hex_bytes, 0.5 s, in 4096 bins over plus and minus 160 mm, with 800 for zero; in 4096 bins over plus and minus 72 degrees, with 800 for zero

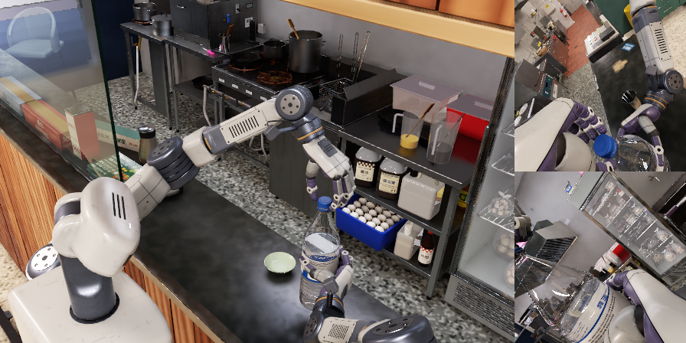R 149 779 904, -44 0 90, 90 0 44, 76, tips 15 4 124, 21 94 125, 4 94 125, -12 95 122, -28 95 107. L 150 623 905, 0 100 0, -76 0 65, 35, tips 15 -21 124, 21 -72 126, 4 -72 125, -12 -73 122, -28 -74 109. Base. Camera 925, 0 52 85, 100 0 0

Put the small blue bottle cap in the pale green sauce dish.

8008008008008008005E28008008008008008008008008008008008008008008008067FC7FD80980498AA1C800800800800800800800800800800800800800800800800800800
